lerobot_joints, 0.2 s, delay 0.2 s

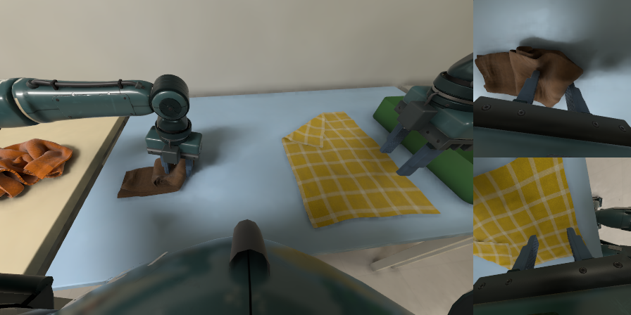R joints 138 68 -123 121 -69 93 -42, 356 -299 928, -1 1 -100, -100 -1 1, 50. L joints 96 41 -97 117 90 -96 76, 389 173 821, 0 18 -98, 2 -98 -18, 43. Torso joints 250. Base. Head 3 47. Camera 108 4 1178, 68 4 -73, 5 -100 0
{"right_j1.pos": 137.9, "right_j2.pos": 68.2, "right_j3.pos": -122.5, "right_j4.pos": 120.9, "right_j5.pos": -68.8, "right_j6.pos": 93.0, "right_j7.pos": -42.0, "right_grip.pos": 46, "left_j1.pos": 95.8, "left_j2.pos": 41.4, "left_j3.pos": -96.6, "left_j4.pos": 116.9, "left_j5.pos": 90.2, "left_j6.pos": -95.7, "left_j7.pos": 76.4, "left_grip.pos": 39, "t1.pos": 250.1, "forward.pos": 0.0, "left.pos": 0.0, "turn_left.pos": 0.0, "pan.pos": 3.0, "tilt.pos": 46.9}

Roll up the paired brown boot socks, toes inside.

{"right_j1.pos": 138.0, "right_j2.pos": 68.2, "right_j3.pos": -122.5, "right_j4.pos": 120.9, "right_j5.pos": -68.7, "right_j6.pos": 93.0, "right_j7.pos": -42.0, "right_grip.pos": 46, "left_j1.pos": 95.8, "left_j2.pos": 47.9, "left_j3.pos": -93.4, "left_j4.pos": 119.3, "left_j5.pos": 92.8, "left_j6.pos": -92.2, "left_j7.pos": 73.6, "left_grip.pos": 21, "t1.pos": 249.9, "forward.pos": 0.0, "left.pos": 0.1, "turn_left.pos": 0.0, "pan.pos": 3.0, "tilt.pos": 46.9}
